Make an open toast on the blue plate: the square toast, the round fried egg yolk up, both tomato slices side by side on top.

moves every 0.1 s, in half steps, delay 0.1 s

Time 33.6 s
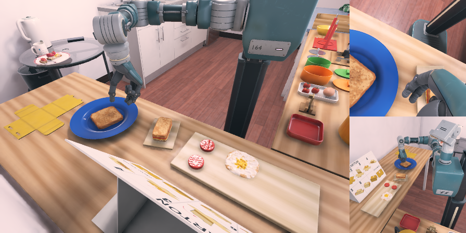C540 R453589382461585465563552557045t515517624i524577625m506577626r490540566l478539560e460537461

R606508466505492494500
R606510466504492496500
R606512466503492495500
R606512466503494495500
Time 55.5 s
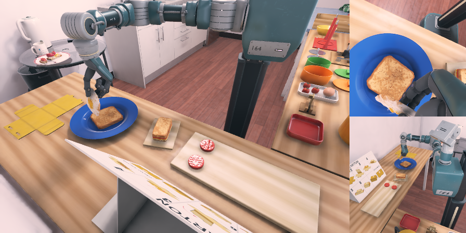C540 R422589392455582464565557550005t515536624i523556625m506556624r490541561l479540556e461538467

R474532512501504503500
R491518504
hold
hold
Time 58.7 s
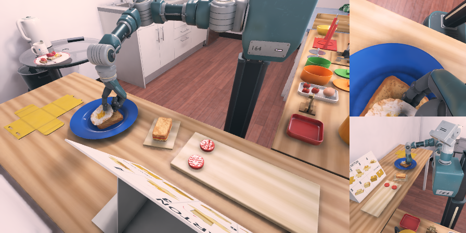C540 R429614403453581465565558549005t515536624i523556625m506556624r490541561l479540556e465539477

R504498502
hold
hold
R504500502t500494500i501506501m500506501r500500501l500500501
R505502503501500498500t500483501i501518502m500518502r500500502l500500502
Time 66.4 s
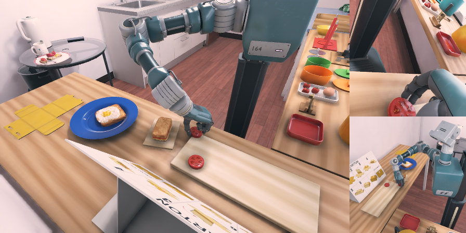C540 R516618374500600501595500532039t515519625i524574626m506574626r490541564l479539558e461550433

R502506501t500494500i500507500m500507500r500500502
R502508501t500494500
hold
Rt500498500
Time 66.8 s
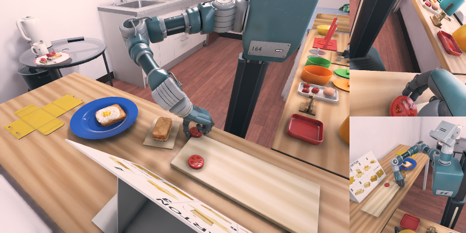C540 R516620374500600501595500532052t515513625i524580626m506580626r490541566l479539559e461550433

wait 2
Rt500504500i500497500m500497500
Rt500506500i500495500m500494500
Ri500494500
Rt500501500i500498500m500499500
Rt500501500i500498500m500499500r500500499
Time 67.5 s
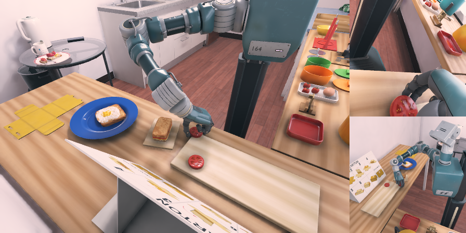C540 R516620374500600501595500532045t515517625i524576626m506576626r490541566l479539559e461550432

Rt500502500l500500499
hold
Ri500498499m500499499r500500499
Rt500502499m500498499
hold
R504496502t500502500m500499500
R504488502
R502474501500502500500
R496450504500510500500
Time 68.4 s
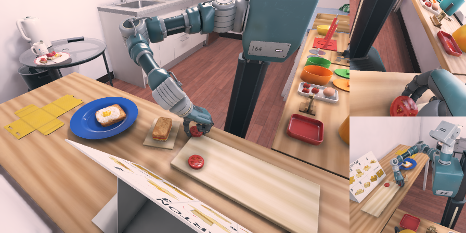C540 R516619374500600501595500532041t515518624i524574625m506574625r491541565l478539558e461550433

R487428509500522500500
R468416515501530498500
R449414521499532497500
R432424529498534499500
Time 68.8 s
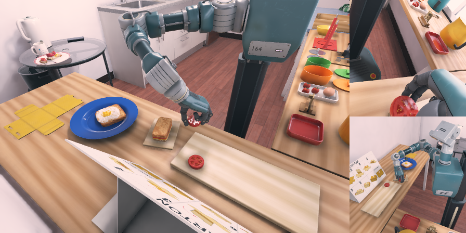C540 R512606376500600501598500519041t515518625i524574625m506574625r491541565l478539558e460545441

R420438534500534500500
R412452537502534501500
R408464537500534500500
R407472538500534500500
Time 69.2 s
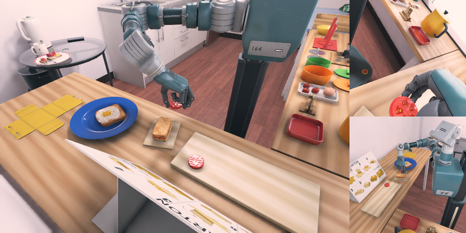C540 R495592382500600500600500494041t515518625i524574625m506574625r491541565l478539558e460540459

R403480541500534500500
R402488540502534501500
R402496540502534501500
R402504540500534500500
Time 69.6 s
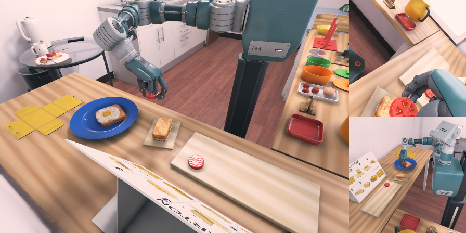C540 R475588390501600500595499470041t515518625i524574625m506574625r491541565l478539558e463538473

R403510541500534500500
R403520541499534502500e509502527
R406530540501534503500e506504519
R411542536501534503500e503502513
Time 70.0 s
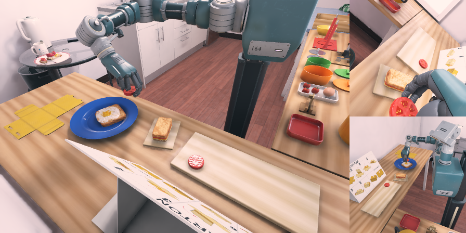C540 R454590399501600500585499447041t515518625i524574625m506574625r491541565l478539558e466537481

R419552533500534500500e501500503
R436562526500532500500e500502500
R454566520501528503500
R477558511501522503500
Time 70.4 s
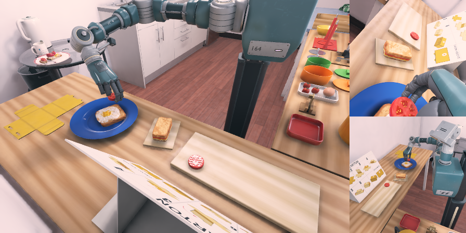C540 R436601405501600500569499428041t515518625i524574625m506574625r491541565l478539558e466538482

R491544504499516502500
R499524502499508502500
hold
hold
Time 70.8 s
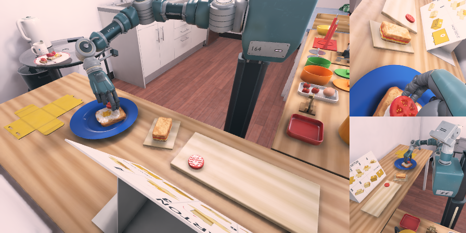C540 R433611407500600500560500420041t515518625i524574625m506574625r491541565l478539558e466538482

hold
R503510499
R503522499
R502524501
R502516501
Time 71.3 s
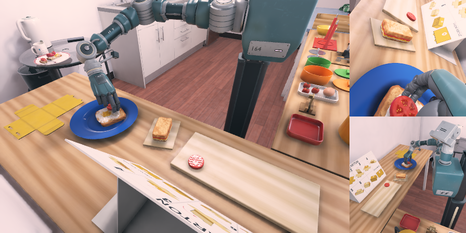C540 R433613407500600500560500420041t515518625i524574625m506574625r491541565l478539558e466538481

R503508499
hold
hold
R504498502
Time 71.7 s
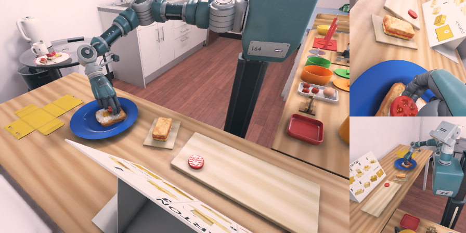C540 R433616407500600500560500420041t515518625i524574625m506574625r491541565l478539558e466538480

Rt500501499
Rt500496500i500504501m500504501r500500501l501500501
R502496501t500489500i500512501m500512501
R502494501t500484500i500517500m500517500
R502492501m500514500l500500501
R504484502m500508499
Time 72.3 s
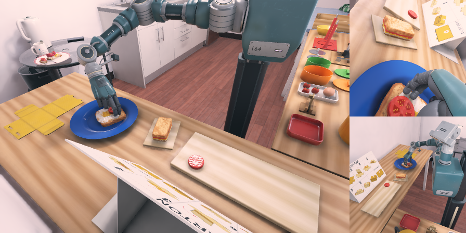C540 R432615407500600500560500420067t515506625i524588626m506587626r491541566l479539559e466538480

R507472499500498500500
R517450488500490500500
R532434476500478500500
R555436458500470500500
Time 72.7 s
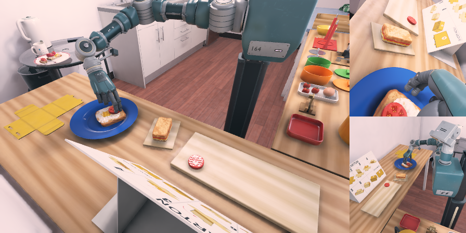C540 R434608405500600500564500423076t515501624i524592625m506592625r491541566l479539560e466538481

R571446444500466500500
R582460434500466500500
R586470431500466500500
R589480430500466500500
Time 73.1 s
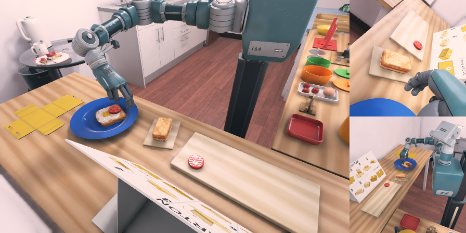C540 R449598393500600500581500441076t515501624i524592625m506592625r491541566l479539560e464538477

R589484430500466500500
R589490430500466500500e483506431
R589494430500466500500e485504423
R589498430500466500500e488504418
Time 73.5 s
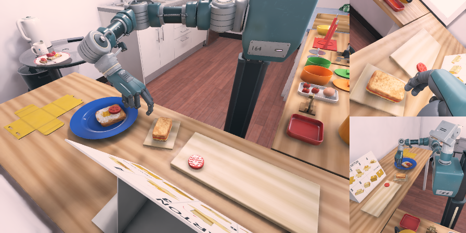C540 R467595378500600500593500463076t515501624i524592625m506592625r491541566l479539560e461540464

R588502432500466500500e493506411
R588506432500464500500
R588510432500466500500
R586516431498466499500
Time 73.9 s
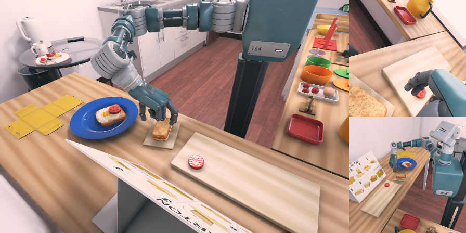C540 R485596363500600501599500488076t515501624i524592625m506592625r491541566l479539560e459541445

R585522433498466499500
R584530435500466500500
R581538436499466502500
R570548445499468502500
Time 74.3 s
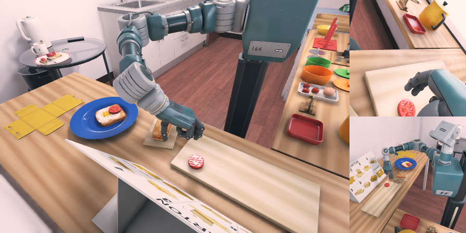C540 R502602349500600501599500512076t515501624i524592625m506592625r491541566l479539560e463544423

R555554458500472500500
R535550475500480500500
R517542488497486501500
R505522498497492501500
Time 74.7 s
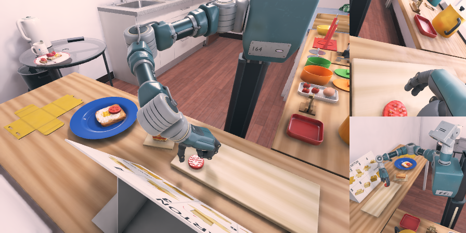C540 R512613341500600501595500531076t515501624i524592625m506592625r491541566l479539560e471550407

hold
hold
R501508503t500504500i500496500m500497500
R500518504500502500500t500509500i500491500m500491500
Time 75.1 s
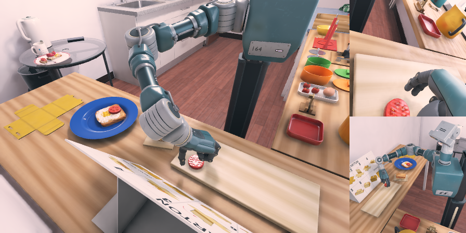C540 R513615341500600500594500533076t515501624i524592625m506592625r491541566l479539560e472551405

R500518504t500513500i500487500m500488500
R501510503t500512500i500487500m500488500
R504504502t500501500i500499500m500499500
R504502502t500501500i499500500m500499500r500500499l500500499
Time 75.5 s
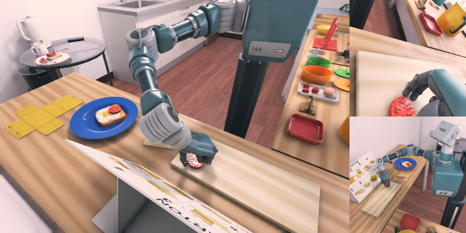C540 R512618341500600500595500532049t515514624i524578625m506579625r491541566l479539560e472552406

R503500504i500498500m500498500r499500500l500500499
R502500510t500504500i500495500m500495500l501500500e497494501
R504498518t500505500m500495500l500500501
R506498528t500501500i499500500m500499500
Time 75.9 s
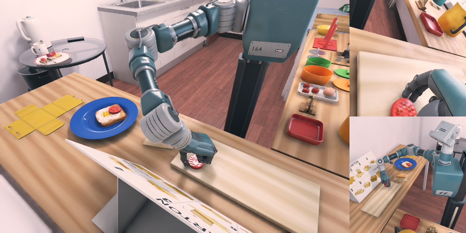C540 R512619342500600501595500532047t515515624i524576625m506577625r490541565l479539559e471552406

R506498541t500502500i500499500m500499500l500500499
R507500553r500500499
R508500560i500498500r500500498l501500498
R508500564t500502500m500499500
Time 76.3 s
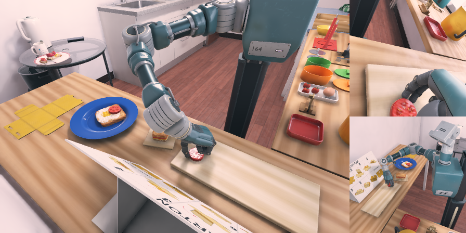C540 R513618351500600500595500532045t515516624i524575625m506576625r490541565l479539559e468551413

R510500565
R510500565i500499500m500499500
R509500563t500502500
R508500560m500499500
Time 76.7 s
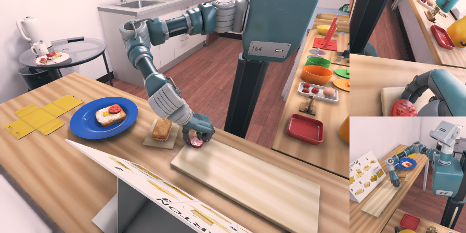C540 R515618365500600500595500532043t515517624i524574625m506576625r490540564l479539558e464550424

R507500548i500499500m500498500
R506500537t500502500
R504500520i500498500
R503500508t500503500
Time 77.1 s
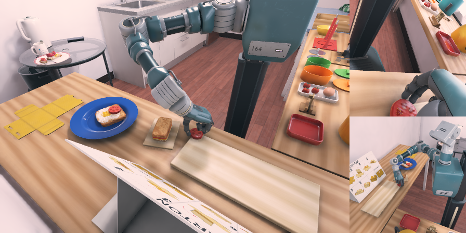C540 R516618374500600500595500532042t515518625i524574625m506575625r490540564l479539558e461549432

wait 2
Rm500498500
hold
R502500501i500499500
Rr500500501
hold
Rl500500501
R502500501
Ri500499500
R502502501t500501500
R502504501t500498500i500503500m500503500r500500501
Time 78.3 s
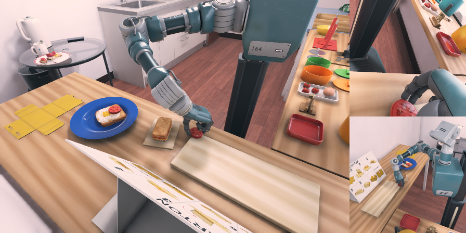C540 R516618374500600500595500532040t515519625i524572626m506574625r490540565l479539559e461549433

R503506499t500495500i500507500m500506500l500500501
R504508497t500495500i500508500m500507500
R503506499t500496500
hold
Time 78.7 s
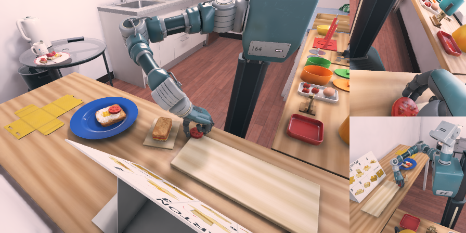C540 R516620374500600500595500532051t515514625i524579626m506580626r490540566l478539560e461550433

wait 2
Rt501504500i500497500m500497500
Rt501506500i500495500m500495500
Ri500495500m500495500
Rt500502500i500499500m500499500
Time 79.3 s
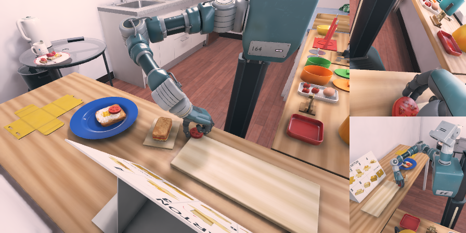C540 R516620374500600500595500532048t515515625i524578626m506579626r490540566l478539560e461550433

Rt500502500i500499500m500499500r500500499l501500499
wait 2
Ri500499500m500498500r500500499
Rt500502500l500500499
Ri500499500
R502496501i500498500
R502488501t500502499m500498499
R502476501
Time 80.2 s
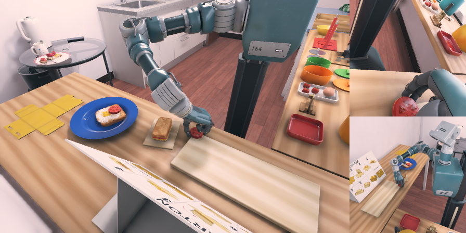C540 R516620374500600500595500532042t515519625i524575626m506576626r490540564l479539558e461550433

R496452503500510500500
R487430507500520500500m500499500
R467418513500528500500
R449418517501530498500
